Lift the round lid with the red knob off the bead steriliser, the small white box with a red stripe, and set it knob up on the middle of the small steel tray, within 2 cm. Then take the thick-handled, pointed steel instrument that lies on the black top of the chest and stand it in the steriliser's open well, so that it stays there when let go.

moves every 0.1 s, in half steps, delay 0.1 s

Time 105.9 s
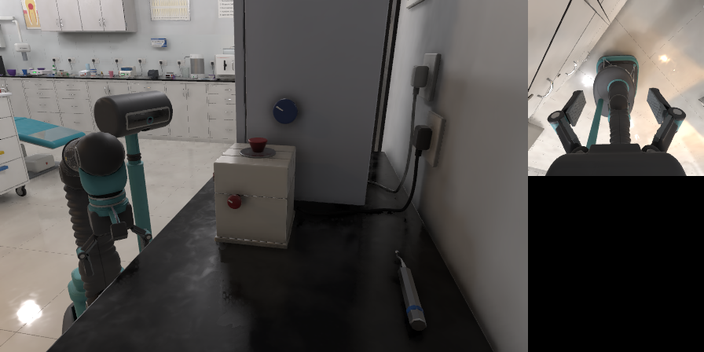C519 R426606397500600500417500444096e375581472

hold
R500494500
R500482500e500482500
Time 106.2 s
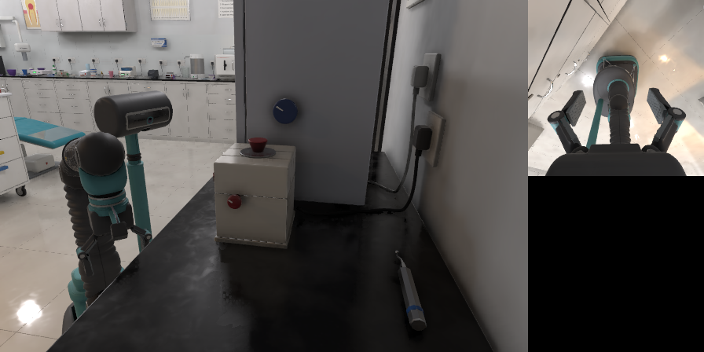C519 R426605397500600500417500444096e375581471

R500466500e500464500
R500452500e500454500
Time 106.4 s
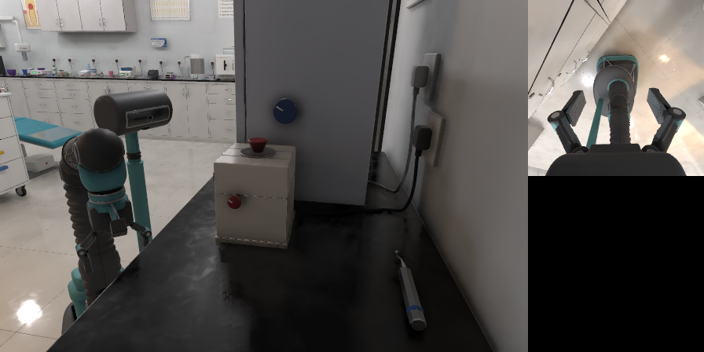C519 R426602397500600500417500444096e375578471

R500446500e502456496
R500450500e501458498
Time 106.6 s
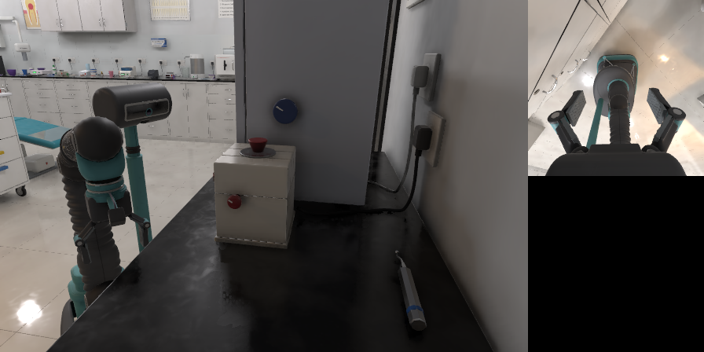C519 R426596397500600500417500444096e375573471

R500458500e500458500
R500460500e499458502
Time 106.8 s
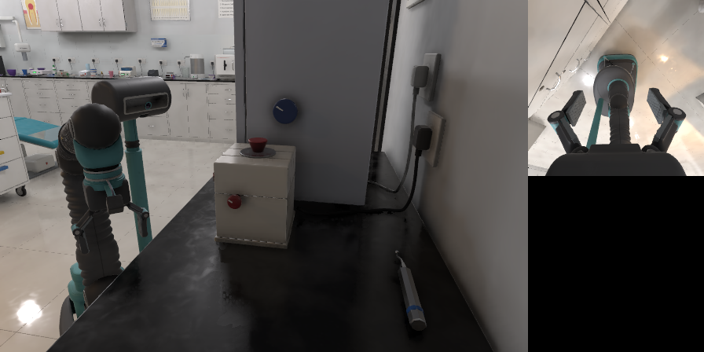C519 R426592397500600500417500444096e375571471

R500468500e498458504
R500482500e497470505
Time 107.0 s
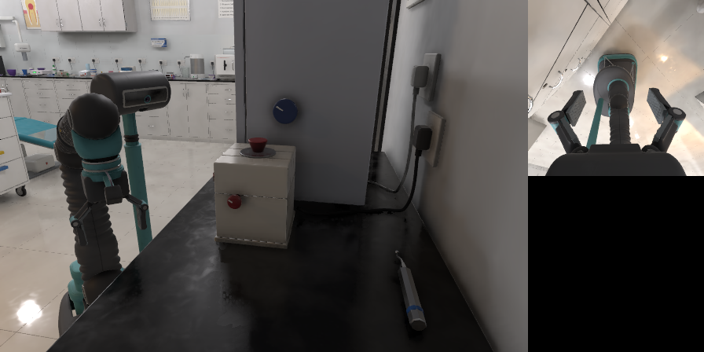C519 R426587397500600500417500444096e375564471

hold
hold
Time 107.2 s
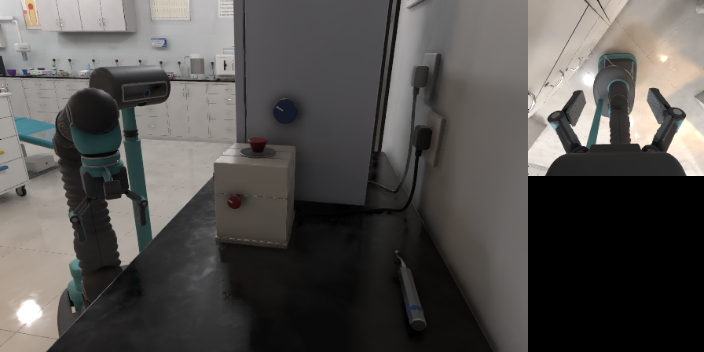C519 R426587397500600500417500444096e375562472

hold
hold
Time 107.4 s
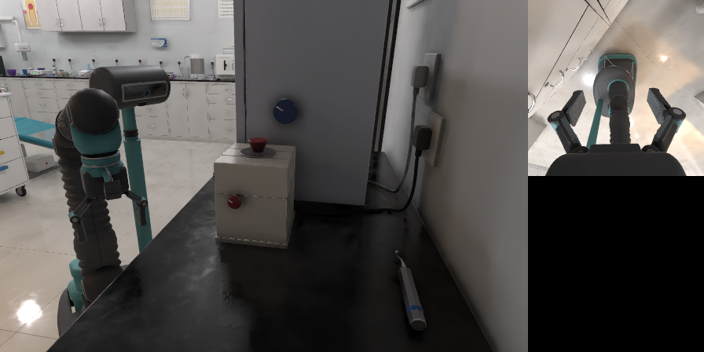C519 R426587397500600500417500444096e375562472

R505494498499498497500
R511486494498494495496
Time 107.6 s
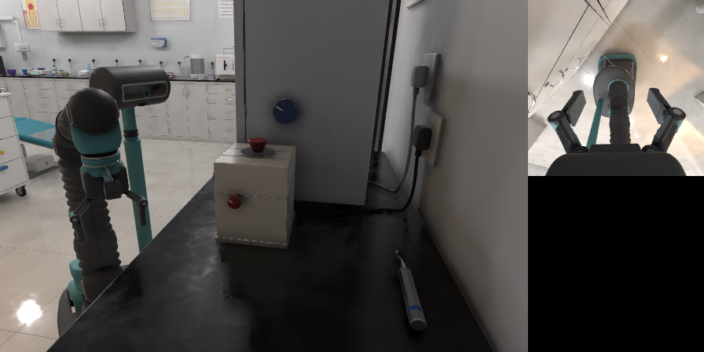C519 R427586397501600500417500444096e375562471

R524474491496486489500
R534462489492480483492
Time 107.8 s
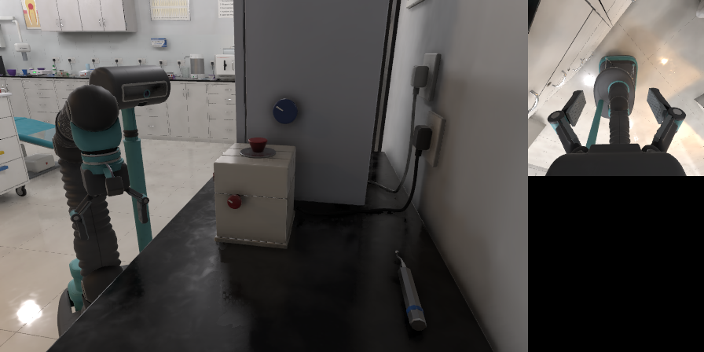C519 R428585397503600499419502442096e375562471

R542452486490476478500
R547446484491474476497
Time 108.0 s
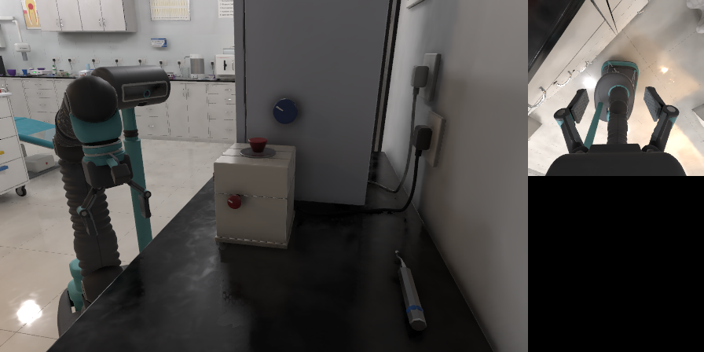C519 R432580395510599496424505435088e376562470

R550444483489474475500
R549444485489474475496
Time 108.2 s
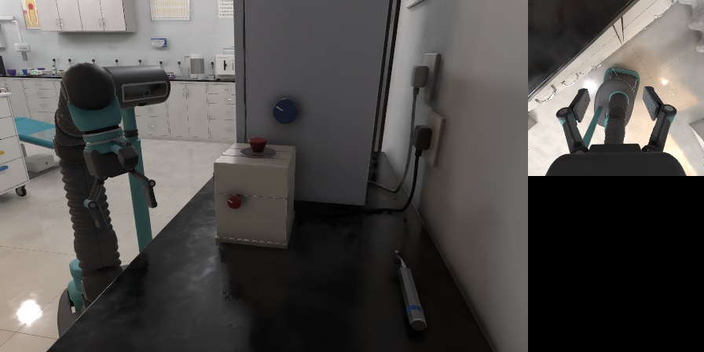C519 R439573393521598494433510426085e378562467

R549446485489474475500
R550446483489472475497
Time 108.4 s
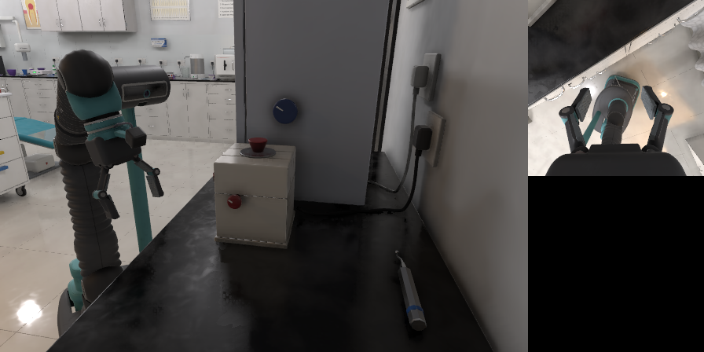C519 R444567392530595493442512420081e380561464

R550444483489472475500
R551446484489472475496
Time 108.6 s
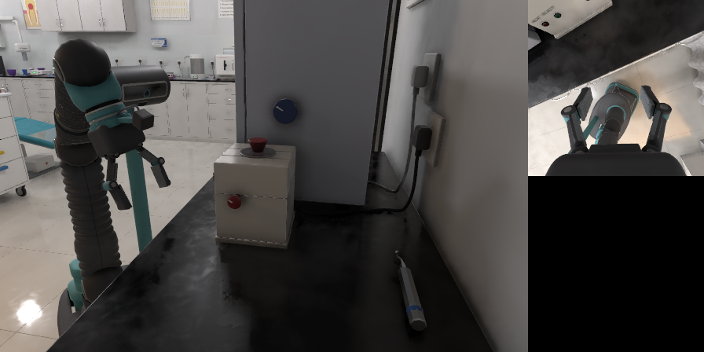C519 R448562390537593492449513415078e381561463

R551446486488474474500
R548446487488474474496
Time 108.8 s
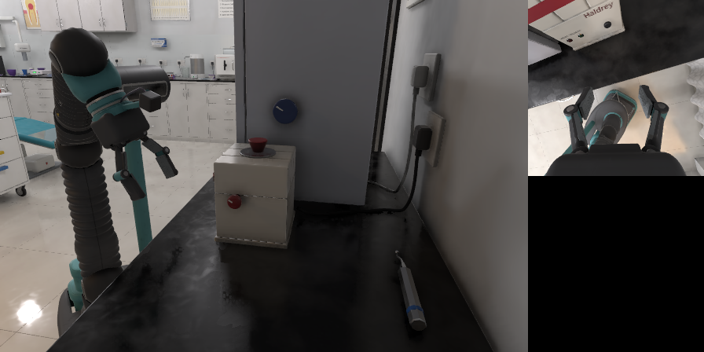C519 R454555388547588493462513409073e384561457

R548446487488472474500
R549448485489472475497
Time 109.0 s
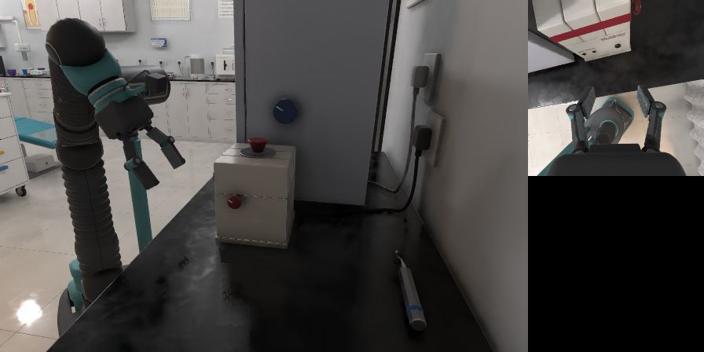C519 R458551387554584493469512406069e385562456

R548450487490474473500
R550452488490474473496
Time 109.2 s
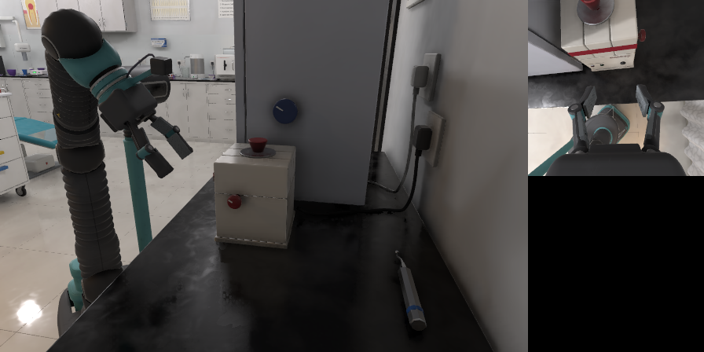C519 R463545386561579496480510403066e388562451

R553454491488472474500
R555462490489472475500
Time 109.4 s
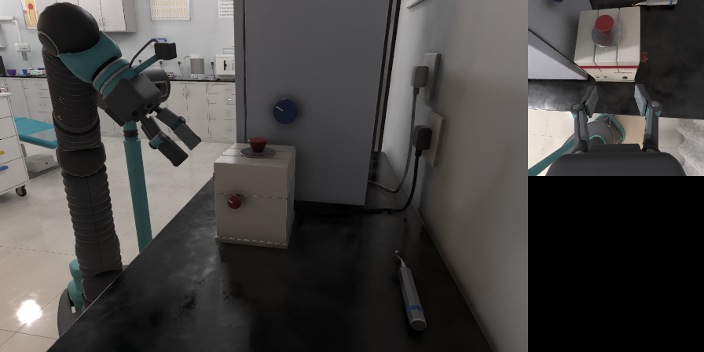C519 R470539384570571500493506400062e392563444

R553468491491476476497
R545476492494478480500
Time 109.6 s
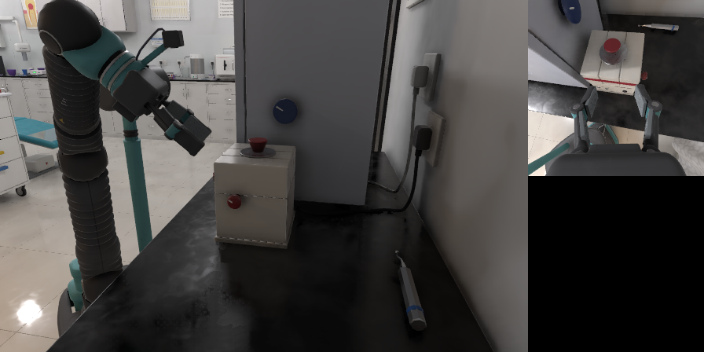C519 R476535383575566504503503400059e395564440

R532482497495484487500
R521490498497490492500
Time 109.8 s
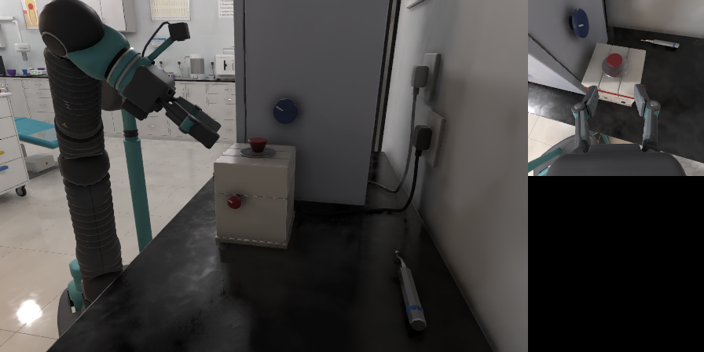C519 R479534383578562508509501400059e396565438

hold
R503500499
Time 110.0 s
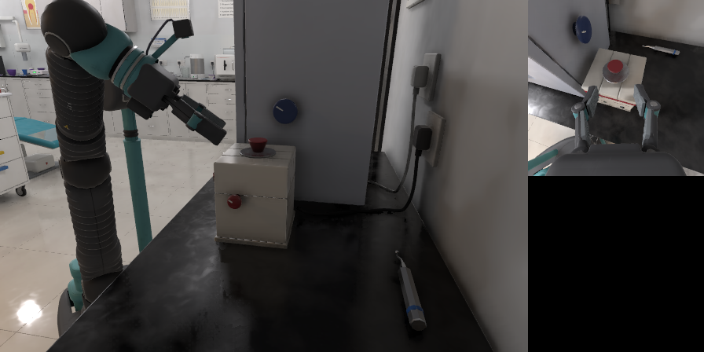C519 R481533383579561509512500401059e398566436

hold
hold
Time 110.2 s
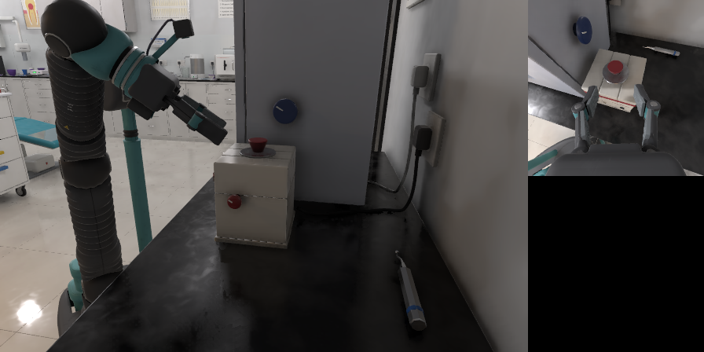C519 R481533383579561509512500401059e398566435

R506500501
R514502502501502498494
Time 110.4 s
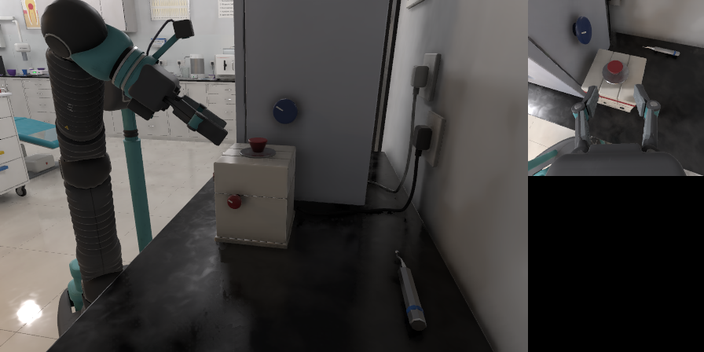C519 R481533383579561509512500401059e398566435

R529508504500504500500
R539510507498506499490
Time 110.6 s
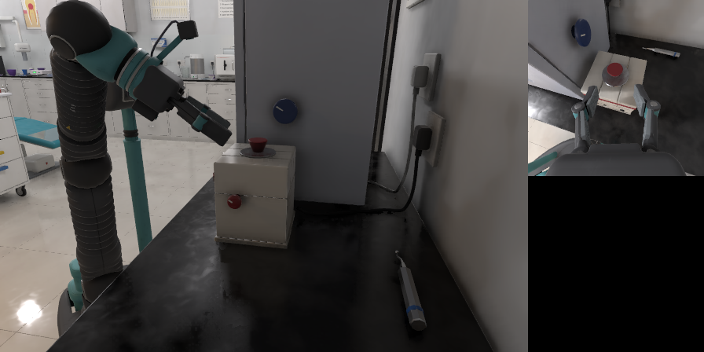C519 R484534383579560508510500401057e399566436

R549514507500506500500
R549514507500504500500
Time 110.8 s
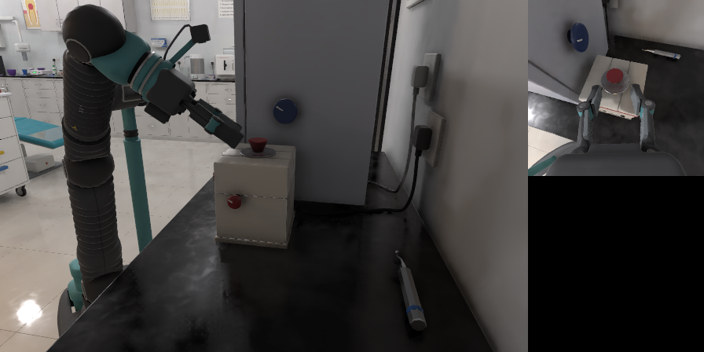C519 R488535384580560507509500400049e399566437

R544512505500504500500
R531508503
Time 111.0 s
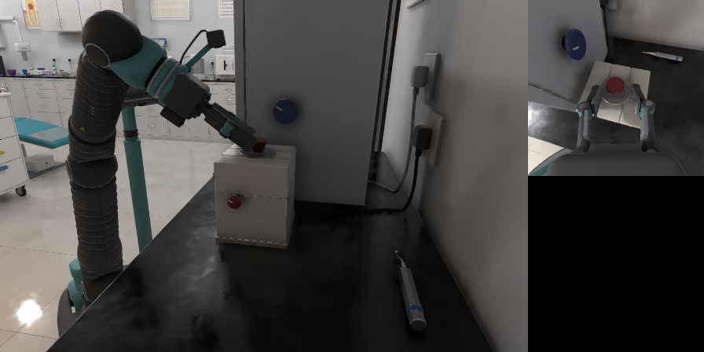C519 R494537384579560505507500400049e402566437

R519504502
R511502501500500500497
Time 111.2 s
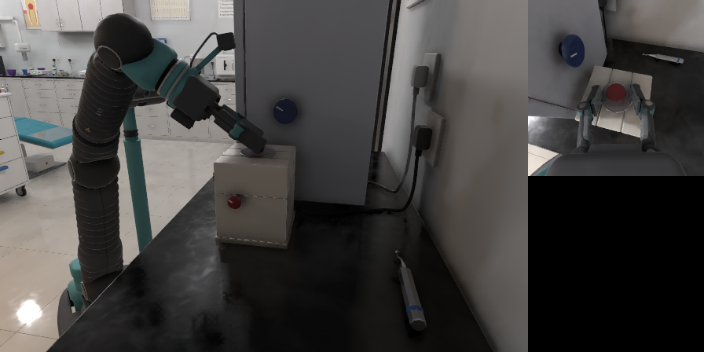C519 R496537385580560505506500400049e403566437

R504500502
hold
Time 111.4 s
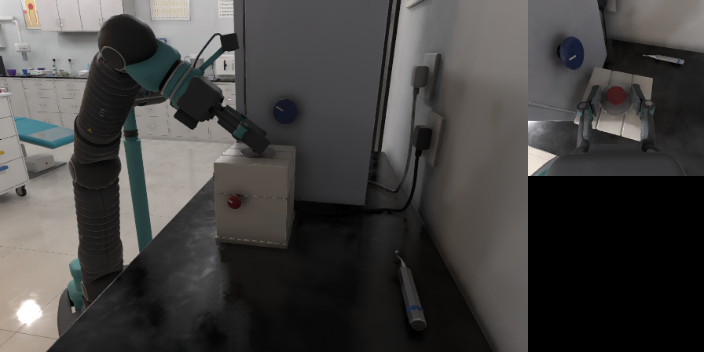C519 R497537385579561505506500400049e403566436

hold
R500500500500500500460
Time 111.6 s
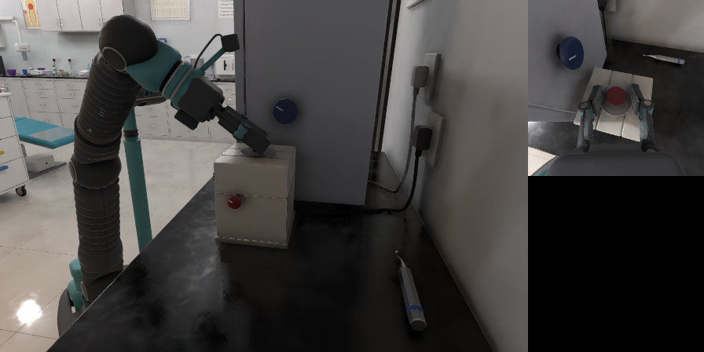C519 R497537385580560505506500400046e403566436

R500500500500500500460
R500500500500500500463
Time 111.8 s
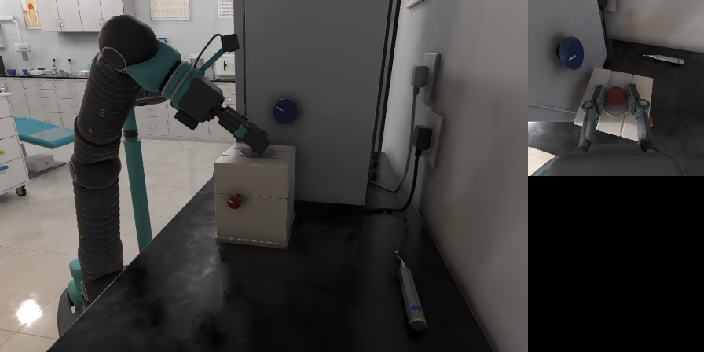C519 R497537385579560505506500400031e403566436

hold
hold
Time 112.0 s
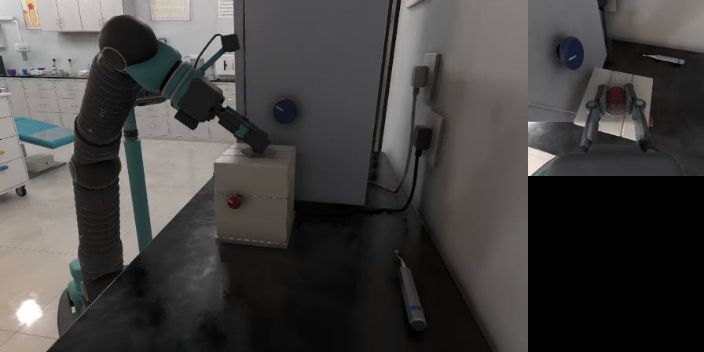C519 R497537385580560505506500400029e403566436

R498496499
R496494498
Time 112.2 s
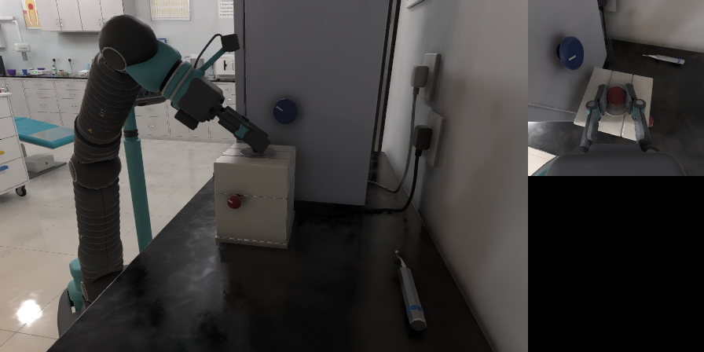C519 R497537385579560505506500400029e403566436

R491488500
R485484500
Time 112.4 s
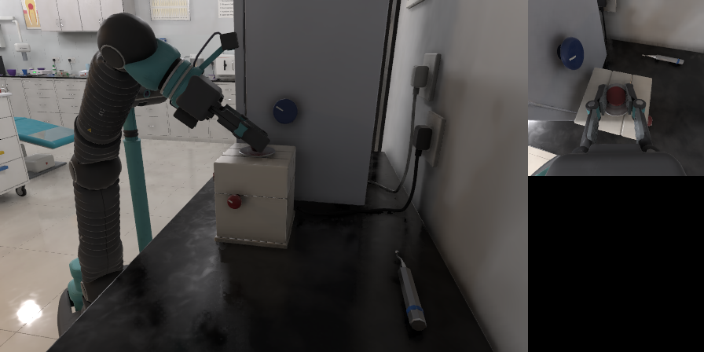C519 R496536385579561505506500400029e404567435

R481482498
R479484497
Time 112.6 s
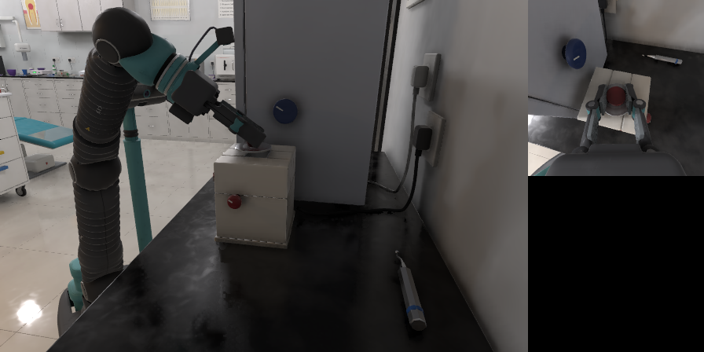C519 R495535385579560505506500400029e404567435

R483488499
R489492499
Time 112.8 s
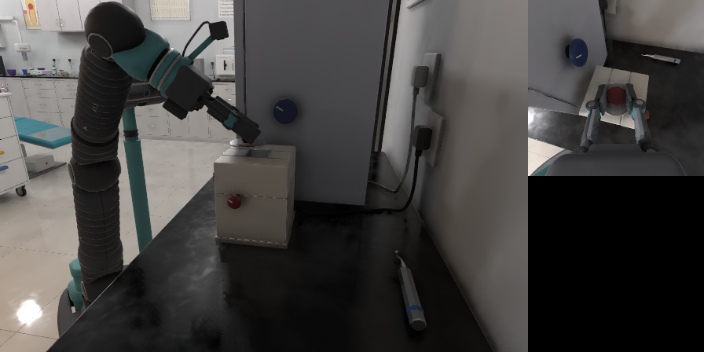C519 R492533384580560505506500400029e404567434

R496496500
hold
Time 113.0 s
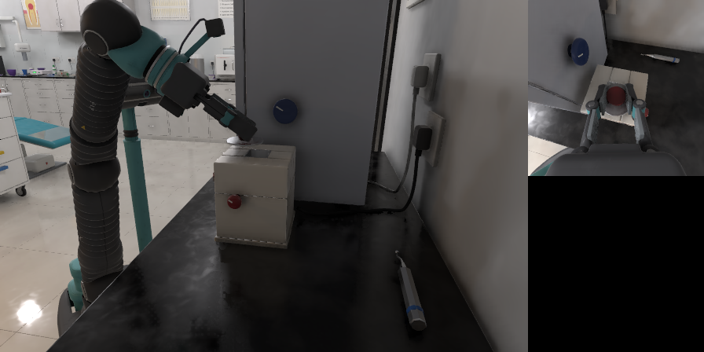C519 R491532384579561505506500400029e404567433

hold
R490498507
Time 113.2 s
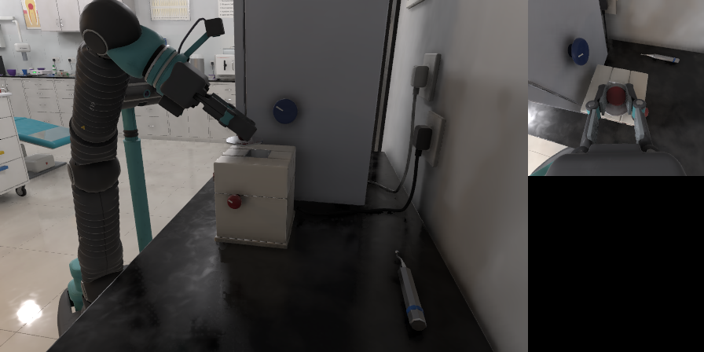C519 R491532384579560505506500400029e404567433

R479498517500498500500
R458494534500496500500
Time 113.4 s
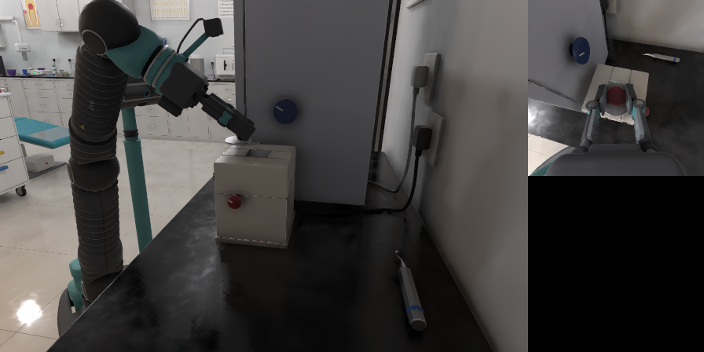C519 R489532386580560505507500400029e402566436

R444494551499494502500
R434496571499492502500
